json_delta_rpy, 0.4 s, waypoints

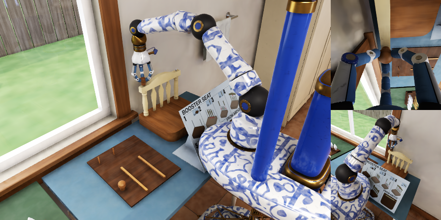R 642 11 284, 0 -2 -100, -81 59 -1, 24, tips 0 -21 146, 17 10 145, -18 10 145. Base. Camera -248 779 867, 58 -60 -55, -73 -68 -3

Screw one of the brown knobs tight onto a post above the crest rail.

{"arm": {"position": {"x": -0.1, "y": 0.3, "z": -2.2}, "grip": 0.07, "thumb": {"thumb_x": 0.0, "thumb_y": 6.7, "thumb_z": -2.8}, "index": {"index_x": -8.9, "index_y": -5.0, "index_z": -4.6}, "middle": {"middle_x": 8.2, "middle_y": -5.7, "middle_z": -4.0}}, "base": {"forward": -0.1, "left": 0.1, "turn_left": 0.0}}
